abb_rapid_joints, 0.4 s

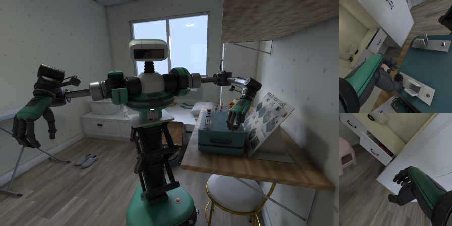R joints 132 98 -105 115 -114 87 -131, 423 -490 1116, 1 1 -100, 82 -57 0, 42, tips 15 18 125, 21 75 125, 4 76 125, -12 76 122, -28 78 109. L joints 98 75 -92 99 122 -69 -59, 461 283 1015, 0 0 -100, -22 97 0, 42, tips 15 -18 125, 24 -75 125, 7 -75 126, -10 -40 66, -22 -40 59. Torso joints 282. Base. Camera 1014 -315 1336, -87 39 -30, 42 91 -4
T_ROB_R: MoveAbsJ [131.9,98.1,-105.1,115.2,-113.8,87.3,-131.2], vmax, fine, tool0;
T_ROB_R: g_MoveTo 42.0;
T_ROB_R: Set_thumb [15.0,18.3,124.5];
T_ROB_R: Set_index [21.0,74.8,124.8];
T_ROB_R: Set_middle [4.1,75.8,125.0];
T_ROB_R: Set_ring [-12.4,76.3,121.8];
T_ROB_R: Set_little [-27.6,77.8,109.1];
T_ROB_L: MoveAbsJ [97.8,74.6,-92.0,98.7,121.7,-69.4,-58.6], vmax, fine, tool0;
T_ROB_L: g_MoveTo 42.4;
T_ROB_L: Set_thumb [14.8,-17.8,124.5];
T_ROB_L: Set_index [23.8,-75.4,125.4];
T_ROB_L: Set_middle [6.6,-74.9,125.9];
T_ROB_L: Set_ring [-9.7,-40.3,65.8];
T_ROB_L: Set_little [-21.6,-39.5,59.2];
Set_torso [281.5];
Set_base [0.0,0.0,0.0];

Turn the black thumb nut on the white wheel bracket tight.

T_ROB_R: MoveAbsJ [131.8,98.1,-105.1,115.1,-113.8,87.2,-131.3], vmax, fine, tool0;
T_ROB_R: g_MoveTo 42.1;
T_ROB_R: Set_thumb [15.0,18.7,123.8];
T_ROB_R: Set_index [21.0,75.0,124.8];
T_ROB_R: Set_middle [4.1,75.9,125.0];
T_ROB_R: Set_ring [-12.5,76.5,121.7];
T_ROB_R: Set_little [-27.5,77.6,109.1];
T_ROB_L: MoveAbsJ [97.1,70.3,-91.5,95.7,121.6,-68.4,-57.5], vmax, fine, tool0;
T_ROB_L: g_MoveTo 31.9;
T_ROB_L: Set_thumb [15.2,-19.4,123.8];
T_ROB_L: Set_index [23.8,-74.8,125.4];
T_ROB_L: Set_middle [6.6,-75.0,125.8];
T_ROB_L: Set_ring [-9.7,-40.4,65.1];
T_ROB_L: Set_little [-21.3,-39.4,58.6];
Set_base [-0.2,0.0,0.0];
